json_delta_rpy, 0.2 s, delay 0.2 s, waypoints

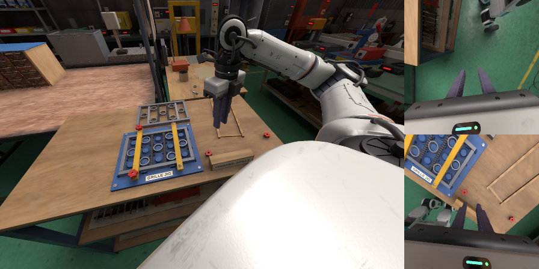R 360 -361 1026, 0 0 -100, 0 -100 0, 28. L 330 419 1026, 0 0 -100, -99 11 0, 38. Base. Head -43 45. Camera 130 -56 1336, 52 -49 -70, -68 -73 0

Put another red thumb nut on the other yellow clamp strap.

{"right": {"position": {"x": -12.5, "y": -30.1, "z": -5.2}, "rotation": {"roll": 0.4, "pitch": -0.3, "yaw": -0.4}, "grip": 0.36}, "base": {"forward": -0.3, "left": 0.0, "turn_left": 0.0}, "head": {"pan": 0.2, "tilt": 0.0}}
